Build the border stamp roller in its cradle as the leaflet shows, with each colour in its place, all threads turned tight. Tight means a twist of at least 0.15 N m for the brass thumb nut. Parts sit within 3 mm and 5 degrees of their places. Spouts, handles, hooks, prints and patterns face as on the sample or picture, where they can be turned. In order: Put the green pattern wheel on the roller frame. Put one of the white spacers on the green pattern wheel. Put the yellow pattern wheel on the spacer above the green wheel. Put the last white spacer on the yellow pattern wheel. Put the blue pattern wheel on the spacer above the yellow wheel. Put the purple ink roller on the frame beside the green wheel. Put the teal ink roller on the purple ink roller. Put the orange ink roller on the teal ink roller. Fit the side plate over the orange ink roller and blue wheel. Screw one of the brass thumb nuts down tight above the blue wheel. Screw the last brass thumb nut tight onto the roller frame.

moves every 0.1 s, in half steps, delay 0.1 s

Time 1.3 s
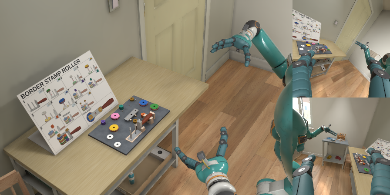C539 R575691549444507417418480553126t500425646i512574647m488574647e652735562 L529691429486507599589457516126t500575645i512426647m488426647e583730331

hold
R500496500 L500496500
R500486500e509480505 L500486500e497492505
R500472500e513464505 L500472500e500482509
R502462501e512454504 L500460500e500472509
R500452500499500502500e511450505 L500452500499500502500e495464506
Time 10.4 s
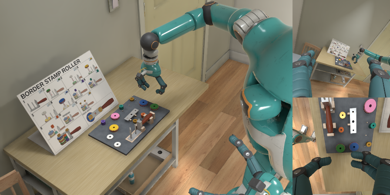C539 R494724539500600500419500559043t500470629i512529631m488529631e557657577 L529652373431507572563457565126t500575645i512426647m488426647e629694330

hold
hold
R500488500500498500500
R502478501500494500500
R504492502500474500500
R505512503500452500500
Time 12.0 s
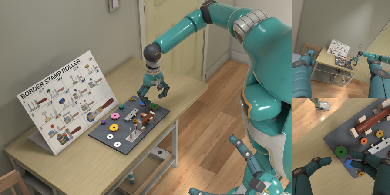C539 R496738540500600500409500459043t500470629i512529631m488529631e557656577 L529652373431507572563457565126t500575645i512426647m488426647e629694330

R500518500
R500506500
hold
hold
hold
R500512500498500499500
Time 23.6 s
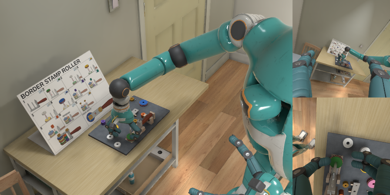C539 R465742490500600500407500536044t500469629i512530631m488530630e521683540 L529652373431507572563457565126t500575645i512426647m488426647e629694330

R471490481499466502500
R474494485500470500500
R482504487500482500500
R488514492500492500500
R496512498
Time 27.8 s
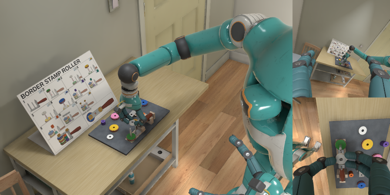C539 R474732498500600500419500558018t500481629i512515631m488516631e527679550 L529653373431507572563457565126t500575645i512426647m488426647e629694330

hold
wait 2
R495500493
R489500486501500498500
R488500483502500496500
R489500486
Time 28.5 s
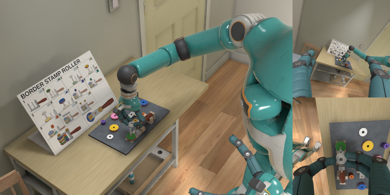C539 R473732496500600500419500558018t500481629i512515631m488516631e526680548 L529652373431507572563457565126t500575645i512426647m488426647e629694330

R493502492503500499500
hold
R500504500
R500508500
R500512500
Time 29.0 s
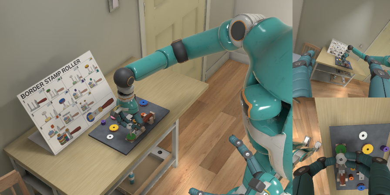C539 R471733494502600502419500558018t500481629i512515631m488516631e524680545 L529652373431507572563457565126t500575645i512426647m488426647e629694330

R500514500
R500516500
R500516500
hold
R500502500
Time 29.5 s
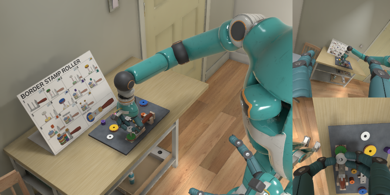C539 R471737494502600502419500558018t500481629i512515631m488516631e524682544 L529652373431507572563457565126t500575645i512426647m488426647e629694330

hold
hold
R500512500
R500522500
R500532500t500503499m500496497
R500534500
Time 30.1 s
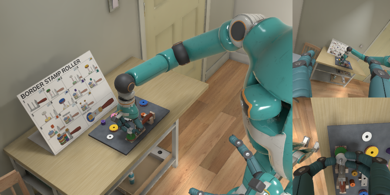C539 R471739494502600502419500558018t500481629i512515631m488516631e525683544 L529652373431507572563457565126t500575645i512426647m488426647e629694330

R500528500
R500516500
R500508500
hold
hold
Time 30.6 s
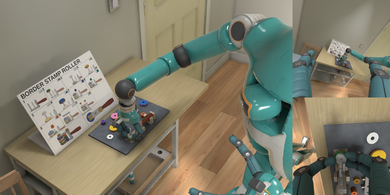C539 R471745494502600502419500558018t500480629i512515631m488516631e526685543 L529652373431507572563457565126t500575645i512426647m488426647e629694330

Rt500502500i500499500m500498499
Rt500500501i500499500m500499500
Rt500498500i500502500m500502500
R500502500t500497500i500503500m500503500
Rt500496500i500505500m500505500
Rt500492500i500510500m500509500
Rt500491501i500512500m500511500
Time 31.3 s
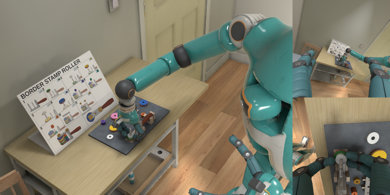C539 R471746494502600502419500558025t500477630i512518631m488519631e526685543 L529653373431507572563457565126t500575645i512426647m488426647e629694330

hold
Rm500505500
Rt500499500
R500492500t500500499
R500476500
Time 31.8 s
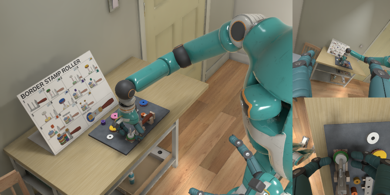C539 R471745494502600502419500558043t500469630i512529631m488529631e526685543 L529652373431507572563457565126t500575645i512426647m488426647e629694330

R496454503
R489434508
R484436514500490500500
R478458516498476499500
R477480520498468499500
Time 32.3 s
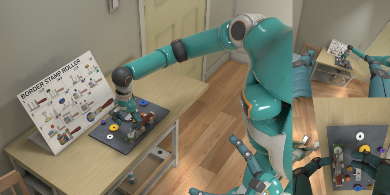C539 R469731496501600502416500554043t500469629i512529631m488529631e523680545 L529652373431507572563457565126t500575645i512426647m488426647e629694330

R473490522499464502500
R471494521499464502500
R471496521499464502500
R473498522500464500500
R470500523499464502500
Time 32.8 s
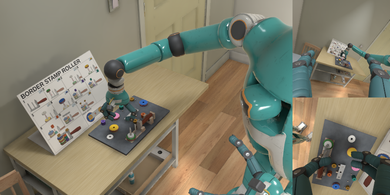C539 R461729502501600501402500522043t500469629i512529631m488529631e520674547 L529652373431507572563457565126t500575645i512426647m488426647e629694330

R471504521499466502500
R473510522499466502500
R478526518500472500500
R481548515
R488556510
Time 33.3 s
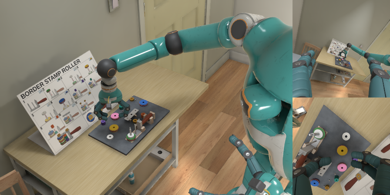C539 R454733508500600500400500493043t500469629i512529631m488529631e518672546 L529652373431507572563457565126t500575645i512426647m488426647e629694330

R496546504
R500528500
R500512500
hold
hold
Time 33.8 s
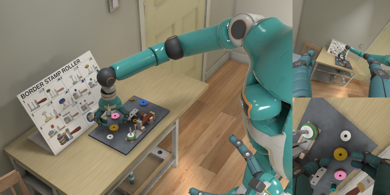C539 R453742509500600500400500493043t500469629i512529631m488529631e518675544 L529652373431507572563457565126t500575645i512426647m488426647e629694330

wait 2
R503514499
R503526499499500502500
R503532499
R500526500
R500516500
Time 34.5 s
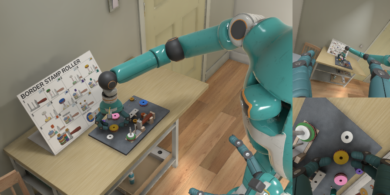C539 R454747508500600499400500493043t500469629i512529631m488529631e519677543 L529652373431507572563457565126t500575645i512426647m488426647e629694330

R500504500
hold
hold
Rt500506500i500495500m500495500
hold
Ri500495500m500495500
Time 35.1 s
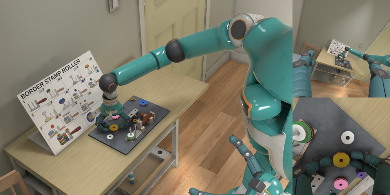C539 R454749508499600499400499493039t500472629i512528631m488527631e519678542 L529652373431507572563457565126t500575645i512426647m488426647e629694330

Rt500503500i500495500m500495500
Rt500497500i500495500m500500499
Rt500498499i500499499m500499499
Rt500501499i500499499m500498499
Rt500505498i500499499m500496499
R500494500t500503499i500500499m500498499
